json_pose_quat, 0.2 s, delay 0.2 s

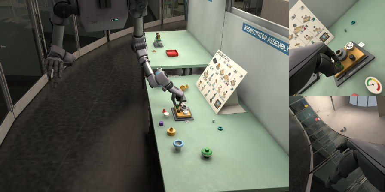R 450 -344 472, 69 -31 -65, 71 12 69, 96, tips 15 -12 123, 26 105 124, 5 106 125, -16 106 122, -40 102 103. L 232 410 62, -1 0 -100, -44 -90 0, 0, tips 14 -37 124, 21 -54 125, 5 -44 69, -11 -40 61, -27 -38 56. Base. Camera 1561 -398 916, -82 35 -45, 40 92 -2
{"right": {"position": [0.450, -0.344, 0.472], "rotation": [0.388, 0.645, 0.641, 0.150], "gripper": 0.096, "thumb": [0.015, -0.012, 0.123], "index": [0.026, 0.105, 0.124], "middle": [0.005, 0.106, 0.125], "ring": [-0.016, 0.106, 0.122], "little": [-0.040, 0.102, 0.103]}, "left": {"position": [0.232, 0.410, 0.062], "rotation": [0.000, -0.974, 0.228, 0.004], "gripper": 0.000, "thumb": [0.014, -0.037, 0.124], "index": [0.021, -0.054, 0.125], "middle": [0.005, -0.044, 0.069], "ring": [-0.011, -0.040, 0.061], "little": [-0.027, -0.038, 0.056]}, "base": [0.000, 0.000, 0.000]}

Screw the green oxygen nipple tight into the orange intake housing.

{"right": {"position": [0.450, -0.343, 0.472]}, "left": {"position": [0.232, 0.411, 0.062], "rotation": [0.001, -0.829, 0.560, 0.002], "thumb": [0.016, -0.049, 0.120], "index": [0.020, -0.045, 0.121], "middle": [0.005, -0.044, 0.065], "ring": [-0.011, -0.040, 0.059], "little": [-0.027, -0.038, 0.053]}}
